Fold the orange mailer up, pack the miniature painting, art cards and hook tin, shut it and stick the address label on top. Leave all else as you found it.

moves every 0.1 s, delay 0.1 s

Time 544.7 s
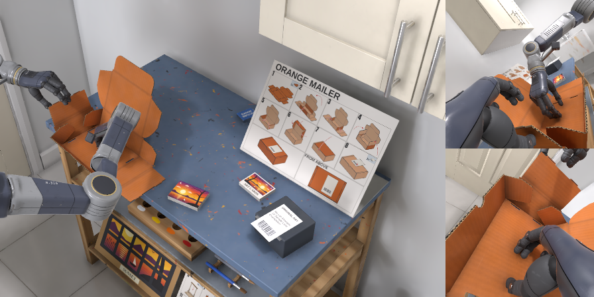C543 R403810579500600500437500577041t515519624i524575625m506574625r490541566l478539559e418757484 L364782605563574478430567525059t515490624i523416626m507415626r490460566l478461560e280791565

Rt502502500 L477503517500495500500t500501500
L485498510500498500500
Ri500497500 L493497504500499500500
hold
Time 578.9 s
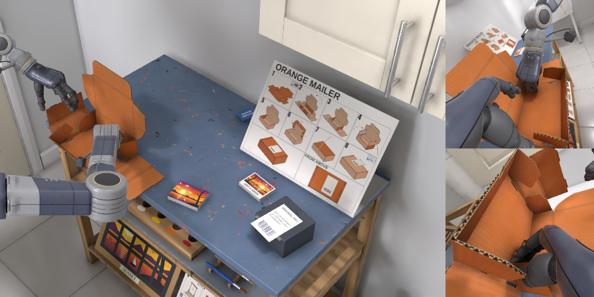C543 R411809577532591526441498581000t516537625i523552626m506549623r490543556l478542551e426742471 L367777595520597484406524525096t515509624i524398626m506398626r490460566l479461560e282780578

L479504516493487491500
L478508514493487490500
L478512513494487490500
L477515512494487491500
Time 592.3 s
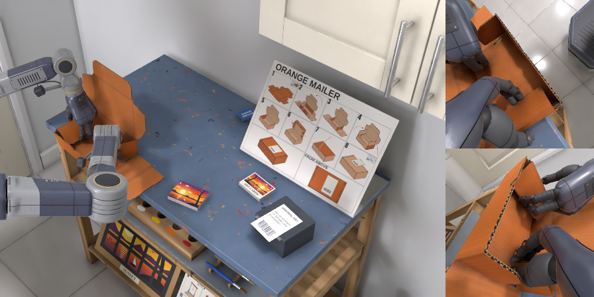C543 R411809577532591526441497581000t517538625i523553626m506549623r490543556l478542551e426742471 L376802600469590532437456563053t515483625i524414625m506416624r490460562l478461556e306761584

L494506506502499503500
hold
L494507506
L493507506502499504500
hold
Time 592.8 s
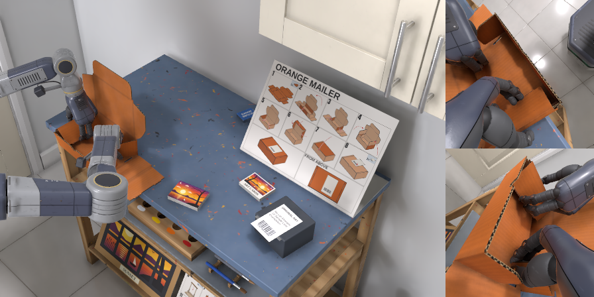C543 R411809577532591526441497581000t517538625i523553626m506549623r490543556l478542551e426742471 L376802601469589533437455563053t515483625i524414625m506415624r490460562l478461556e306761584

L493507507502499504500
L493507507503500504500
L493507507503500504500
L493507507503499504500
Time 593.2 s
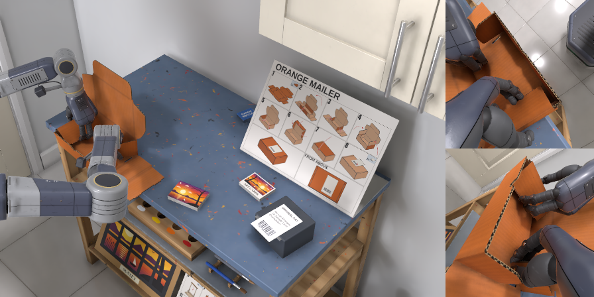C543 R411809577532591526441497581000t517538625i523553626m506549623r490543556l478542551e426742471 L376802601468588534438453562054t515483625i524413625m506415624r490460562l478461556e307760584

hold
L492507508502499504500
L492507508502499504500
hold
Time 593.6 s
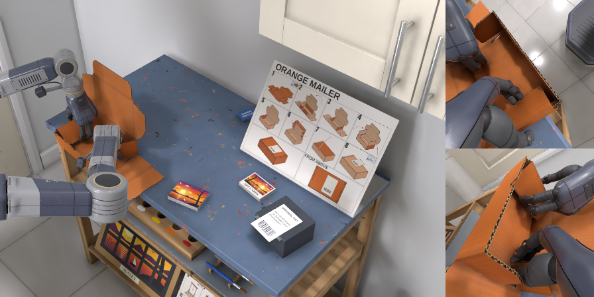C543 R411809577532591526441497581000t517538625i523553626m506549623r490543556l478542551e426742471 L375802601467587535438451562055t515483625i524412625m506414624r490460562l478461556e307760584

hold
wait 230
L495505505501499502500
L498502502500499501500t500501500r500500501l501500501
L501498499497494501500t500504500i500505500m500503501r500500502l500500502
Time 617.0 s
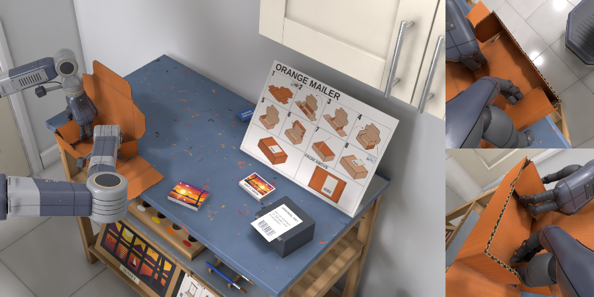C543 R411809577532591526441497581000t517538625i523553626m506549623r490543556l478542551e426742471 L375802601467588535438452562055t515483625i524413625m506414625r490460562l478461556e307760584

L504493496495488502500t500506500i500504500l501501502
L504492495498484502500t500506500r500500502l500500502e504494501
L502493494502483501500r500500502l500500502
L500495495505483500500m500503500
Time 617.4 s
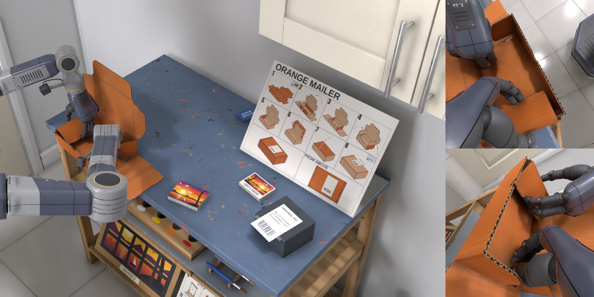C543 R411809577532591526441498581000t516538625i523552626m506549623r490543556l478542551e426742471 L376799599460588525428453551058t515489625i524417625m507414626r490460565l479461558e309759584

L499497496505483499500
L498499497505484498500m500505499
L498500498505484497500m499506499
L498501498505484495500m499507499
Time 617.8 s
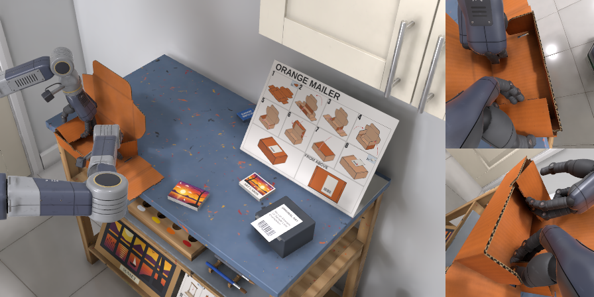C543 R411809577532591526441498581000t517538625i523552626m506549623r490543556l478542551e426742471 L376797596456588521417452528060t515490625i524417625m507413626r490460566l478461560e306761584

L497502499505485493500m499508499
L497504501505488490500m498509499
L497505502504491489500t500499500i500501500m498504499
L497506503502495493500t502493500i500503500r500500499l501500499
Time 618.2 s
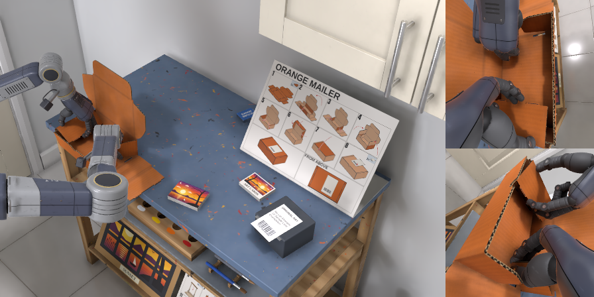C543 R411809577532591526441497581000t517538625i523553626m506549623r490543556l478542551e426742471 L376798594464592519408462508062t512492624i524417625m508413626r490460566l478461560e301767583

L497506504501497497500t505485500i499506500m498506499r500500497l501500497
Lt506479498i499508499m498509499
Lt506479498m498510499r500500497l501500497
L498507505499499499500t506477498i500505500m498512499r500500497l500500498
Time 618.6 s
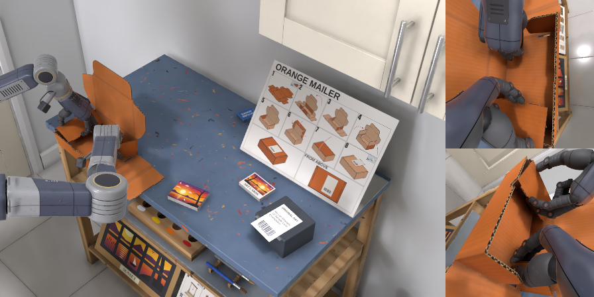C543 R411809577532591526441497581000t517538625i523553626m506549623r490543556l478542551e426742471 L376797594467593519406466505059t510492624i523424625m508411625r490460563l479461557e298769583

L497506507497493497500t507467495i500507499m498517497l500500498
L495504509495487494500t506466494i499507499m498518497r500500497l500500498
L494504510494484493500l501499498
L495504511495484494500r500499497l501499498e487508498
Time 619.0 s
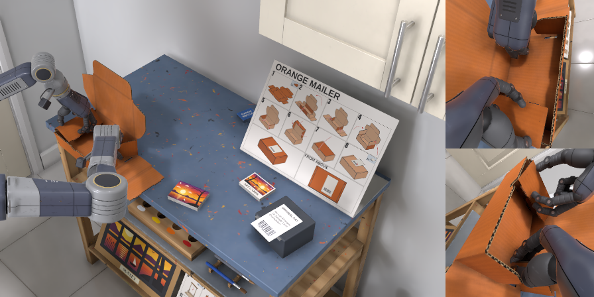C543 R411809577532591526441497581000t516538625i523553626m506549623r490543556l478542551e426742471 L375797595469595510405470496053t507488624i522432624m512408626r490460560l479461554e297770583

L496505511497488496500
Lm492523496l500499498
R503513498 Lr499499498
hold
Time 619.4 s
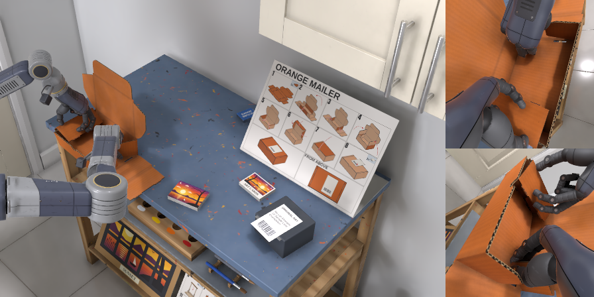C543 R411809577532591526441497581000t516538625i523553626m506550624r490543556l478542551e426742471 L375796595471596502405472488051t504485623i522433624m515406626r490459557l479459552e295771583

Lt512473495m491523496r499499499l499499499
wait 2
L501504507501503501500t511478498i501496501m493520498r500499500l500500501
L504502505500509505500t509495503i501484503m491510499r500500502
L506499502499512507500t506514503i501475503m492498500r500501505l501502504
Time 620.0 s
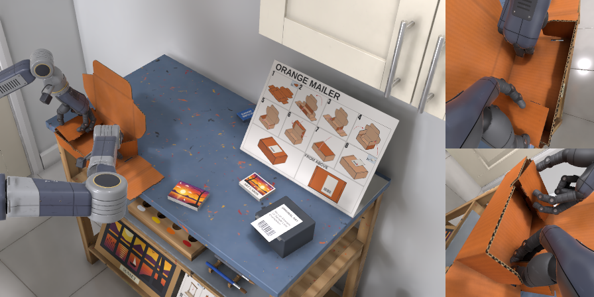C543 R411809577532591526441497581000t516538625i523553626m506550624r490543556l478542551e426742471 L375796596468595503405468494052t508485624i522430624m515406626r490458556l478458551e296770583

L506496500498512507500t504522500i501475501m494492500r500502509l501502507
L503494499497507502500t503523498i500484499m496489499l501502506
L502494497495501497500t502512498i500490498m497491499
L499496498494494492500t502504499i500495499m498497499l500500502
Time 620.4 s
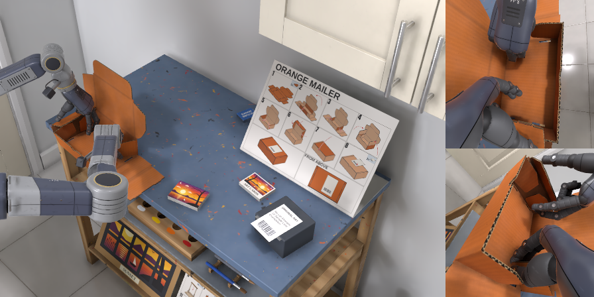C543 R411809577532591526441497581000t516538625i523553626m506550623r490543556l478542551e426742471 L376794595463593504408463509090t514506625i523402626m507399625r490460565l478461558e302765584

L498497498493489489500m500501500
L497496498493488489500
L497496498493488489500
L497497498493488489500
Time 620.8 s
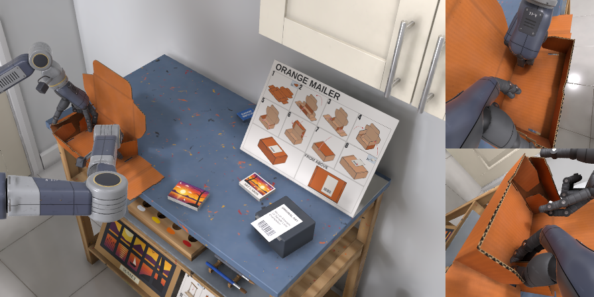C543 R411809577532591526441498581000t516538625i523553626m506550623r490543556l478542551e426742471 L376792594478597490403478497095t515508624i523398625m506398625r490460566l478461559e297770583

L497498499494488488500
L496498499495489487500
L494498499495489487500
L493499500496489487500
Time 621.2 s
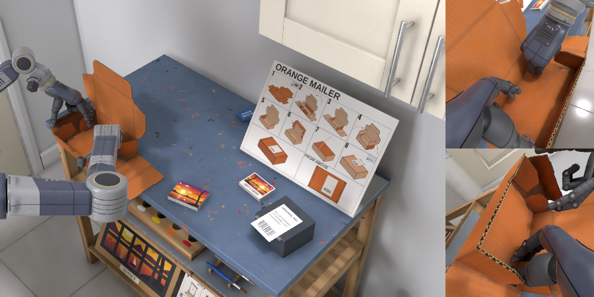C543 R411809577532591526441497581000t516538625i523553626m506550623r490543556l478542551e426742471 L375791593500598479402496481094t515508624i523398625m507398625r490460566l478461559e289779578

L493500500497490486500
L494500500497490486500
L494499500497489487500
L493500500497489487500
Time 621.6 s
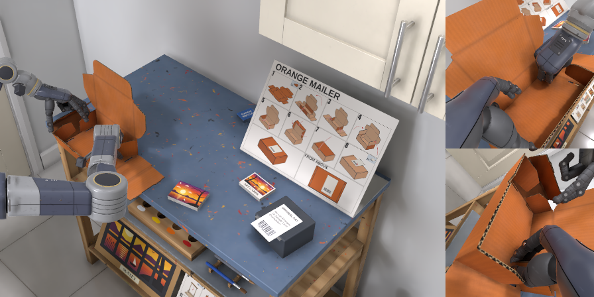C543 R411809577532591526441497581000t516538625i523553626m506550623r490543556l478542551e426742471 L373791592524594476408515465094t515508624i523398625m507398625r490460566l478461559e281789568

L492500500498490486500
L489499502499491485500
L486499505501491485500
L483500508503491485500
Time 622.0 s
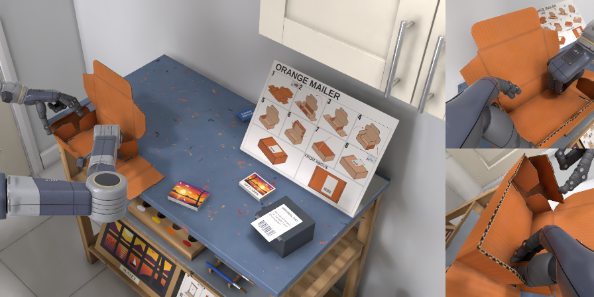C543 R411809577532591526441497581000t516538625i523553626m506550623r490543556l478542551e426742471 L369790593548585479419533451094t515508624i523398625m507398625r490460566l478461559e276798553

L481500510504491486500
L478502513503491488500
L476505516503492491500
L478507516502493494500
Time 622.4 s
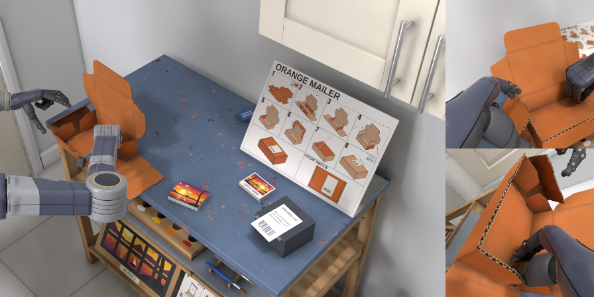C543 R411809577532591526441497581000t516538625i523553626m506550623r490543556l478542551e426742471 L360789599566575491435551443094t515508624i523398625m507398625r490460566l478461559e272802535

L482508514500494496500
L490505508500497498500
L497502503
hold
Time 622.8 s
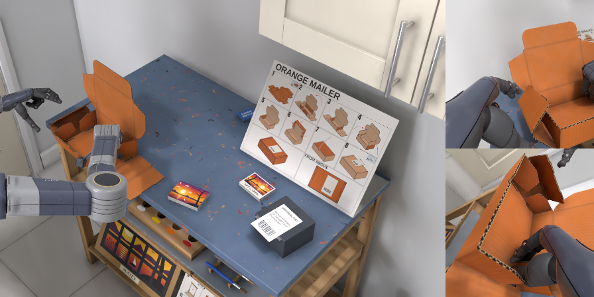C543 R411809577532591526441497581000t516538625i523553626m506550623r490543556l478542551e426742471 L354791604571571497442555439094t515508624i523398625m507398625r490460566l478461559e272803529

hold
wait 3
L501499499
hold
hold
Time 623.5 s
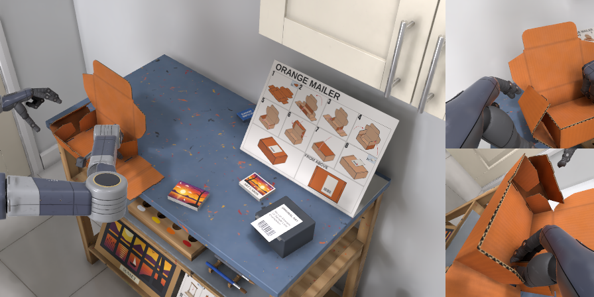C543 R411809577532591526441497581000t516538625i523553626m506550623r490543556l478542551e426742471 L354791604570571497442555440094t515508624i523398625m507398625r490460566l478461559e272803529

hold
L506509500494497501500t500496501i500501500m500502500
L512516498488495501500t500486503i500506502m500507501r500500499l501500499
L516516495487495500500t500496501i500502501m500502501r501500500l501500500
L516513493489496500500t500488501i500506501m500506500r500500498l501500499
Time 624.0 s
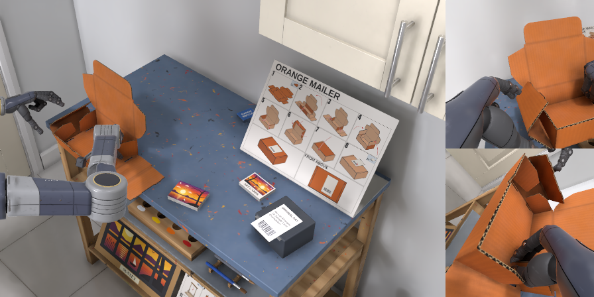C543 R411809577532591526441497581000t516538625i523553626m506550623r490543556l478542551e426742471 L357795603570571493444549433088t515504625i523400626m506401625r490460566l478461559e272803528

L514507490493498500500t500480500i499510501m500510499r500500497l500500497
L513501488496499499500t501472499i499514501m500514499l500500497
L513499487498499500500t501481498i500511500r500500497
L513500488498500501500t501522498i501491498m500493500r500500502l500500502
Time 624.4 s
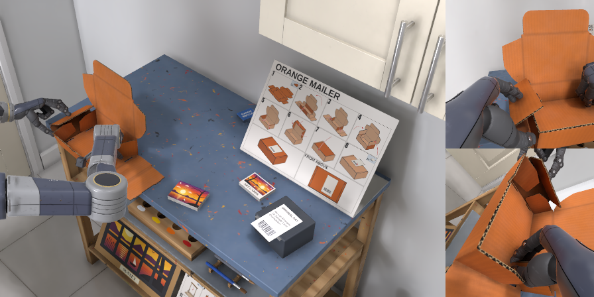C543 R411809577532591526441498581000t516538625i523553626m506550623r490543556l478542551e426742471 L363798599571569488447541425057t514482626i523411628m507409625r490460563l479460557e272803527

L509500492t502535498m499488500r500499503l500500502
Lt502538496m499487500
Lt502525494i500497499m499493500r500500502l500500502
L501501500t501509498i500499500m500498500
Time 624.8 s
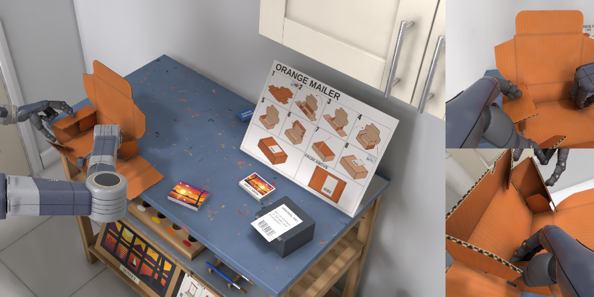C543 R411809577532591526441497581000t516538625i523553626m506550623r490543556l478542551e426742471 L366797596571570487447539425087t515504625i524403626m506401625r490459565l478461558e272803527

Lt500492502i500502501m500505501r500501500l501500500
Lt500482504i500504501m500509501r500500497l501500497
Lt500477503i499508501m500512500
Lt500479501i499508501m500512500r500500497
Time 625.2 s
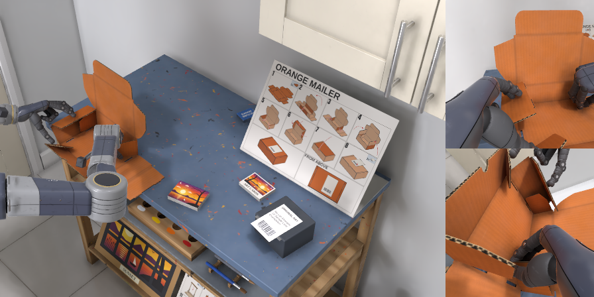C543 R411809577532591526441497581000t516538625i523553626m506550623r490543556l478542551e426742471 L366797596570570487447539425085t516503625i524404626m506401626r490460565l479461558e272803527

Lt500489500i500505500m500508500r500500497l500500498
Lt500500499i500500499m500503500l500500498
Lt500509500i500496499m500499500r500500497l501499498
Lt500511500i500495500m500497500r500500497l501499498
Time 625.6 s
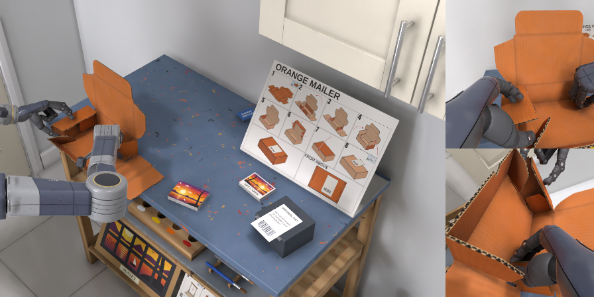C543 R411809577532591526441497581000t516538625i523553626m506550623r490543556l478542551e426742471 L366797596571570487447539425059t516484626i523412627m506409626r490460561l479460555e272803527

Lt500511500i500496500m500496500r500499498l500499498
Lt500509499i500497500
Lt500508499m500498500r500499501l500500501
Lt500507499i500498499m500498500r500500502l500501502
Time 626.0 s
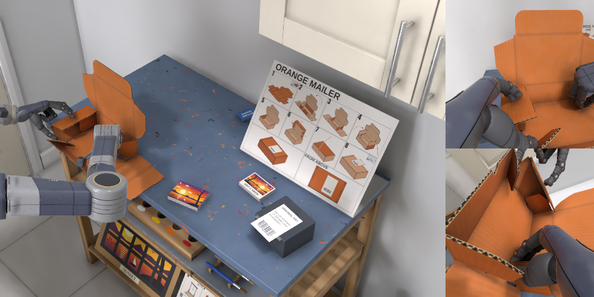C543 R411809577532591526441497581000t516538625i523553626m506550623r490543556l478542551e426742471 L366797596570570487447539425073t516494626i523406626m507406625r490459559l479459553e272803527

Lr500500503l500501503
Lt500505499r500500503l500501503
hold
Li500499500r500500502
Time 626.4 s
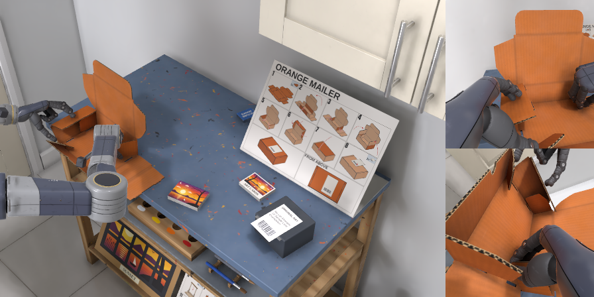C543 R411809577532591526441497581000t516538625i523553626m506550623r490543556l478542551e426742471 L366797596571570487447539425079t515498625i523404625m507404625r490459562l479460556e272803527

Ll500500501
L499500502t500503500r500500502
L496499510
L492498517l501500501
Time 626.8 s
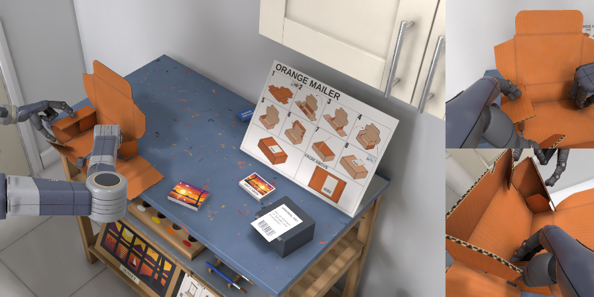C543 R411809577532591526441497581000t516538625i523553626m506550623r490543556l478542551e426742471 L366797596571570487447539425081t516500625i523403625m507404625r491459564l478461557e272803527

L487497518
L483495516t500502499m500499500r500501501l500500502
L479495510
L478494505
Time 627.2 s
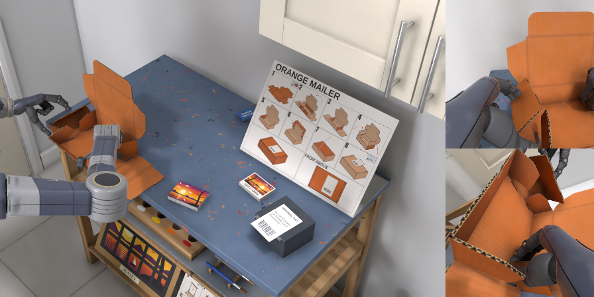C543 R411809577532591526441497581000t516538625i523553626m506550623r490543556l478542551e426742471 L360796603570570487447539425084t515502625i523403625m507403625r491459565l479461559e272803532

L478494502
L482495500
L490498500
hold
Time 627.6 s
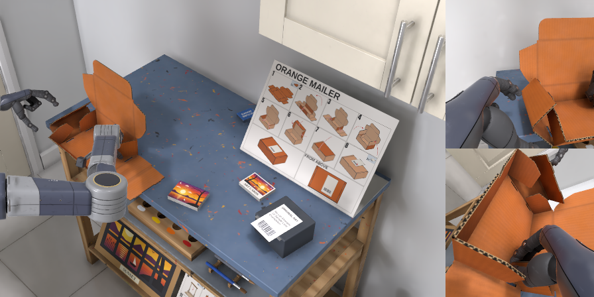C543 R411809577532591526441498581000t516538625i523553626m506550623r490543556l478542551e426742471 L351793604571570487447539425086t515504624i523403625m507403625r491460566l478461560e272803529

hold
L504503493501492501500
L506505486502484502500
L506504482503481502500
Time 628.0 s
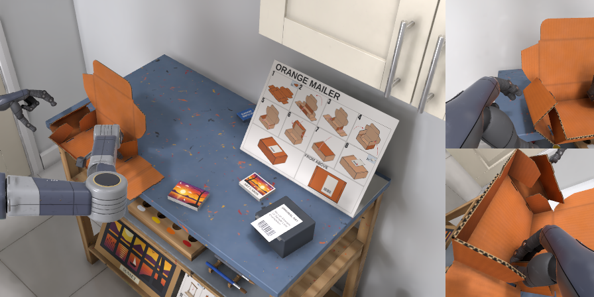C543 R411809577532591526441498581000t516538625i523553626m506550623r490543556l478542551e426742471 L350793604571570490451539422086t515504624i523403625m507403625r491460566l478461560e272803526

L506504483503481503500
L508505484502482503500e499494465
L510505485501483502500e503493470
L514505490499487501500e504497487
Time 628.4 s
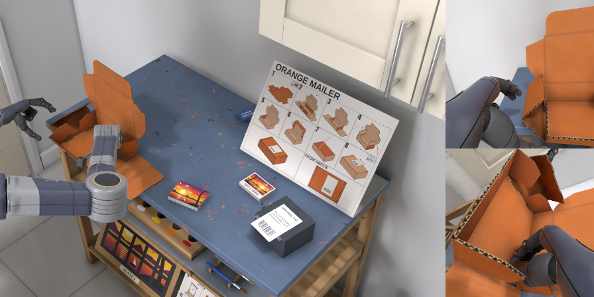C543 R411809577532591526441497581000t516538625i523553626m506550623r490543556l478542551e426742471 L353796597567573513473540413086t515504624i523403625m507403625r491460566l478461560e271801509

L518504496498491501500e502502506
L515504504498496501500e500504519
L511502509498500501500
L510501510499502500500
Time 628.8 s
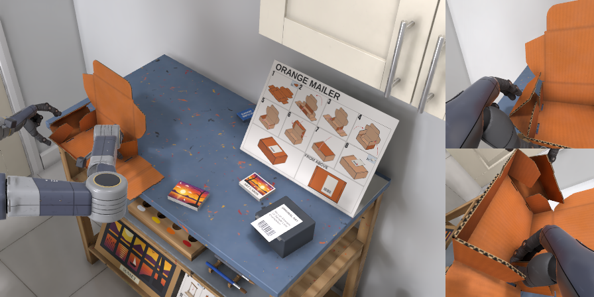C543 R411809577532591526441497581000t516538625i523553626m506550623r490543556l478542551e426742471 L359797594564574521485539409086t515504624i523403625m507403625r491460566l478461560e272801509

L510501510499502500500
L510500510499502500500
L509500509t500499501
L506501506500501500500
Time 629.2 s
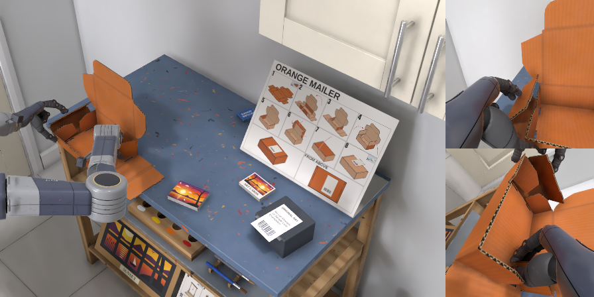C543 R411809577532591526441497581000t516538625i523553626m506550623r490543556l478542551e426742471 L364797599565574517482537409087t515505624i523403625m507403625r491460566l478461560e270803521

hold
Lt500497501
hold
L501501501499500500500t500497500
